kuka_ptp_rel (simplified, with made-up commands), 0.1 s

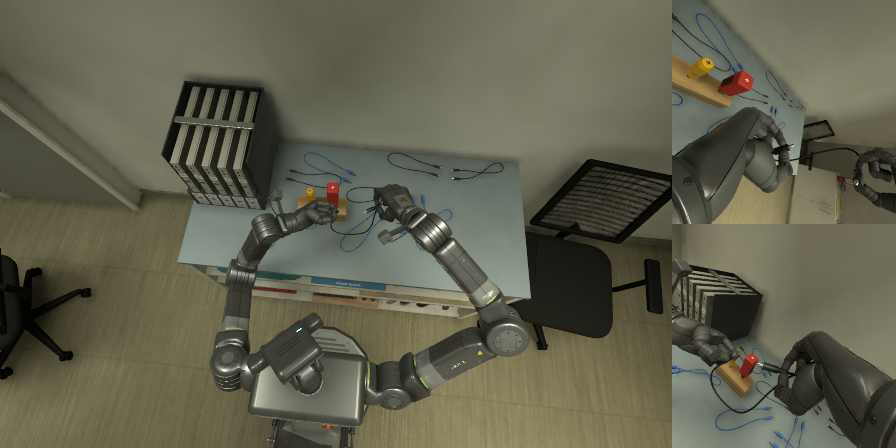R joints 147 48 -99 96 109 -61 34, 510 -137 441, 18 31 -93, 89 36 29, 0, tips 18 36 106, 19 51 108, 6 46 63, -10 42 56, -22 42 51. L joints 68 12 -21 111 62 -84 121, 510 -33 359, -3 -100 0, -81 3 58, 0, tips 16 -35 106, 19 -55 107, 7 -45 63, -10 -43 56, -22 -42 51. Torso joints 194. Base. Camera 99 -58 1354, 35 3 -93, 10 -99 1

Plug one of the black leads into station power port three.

R: PTP_REL {A1 -0.01, A2 -0.08, A3 0.01, A4 0.01, A5 -0.04, A6 0.03, A7 0.09}
R: GRIP(0.3)
L: GRIP(0.3)
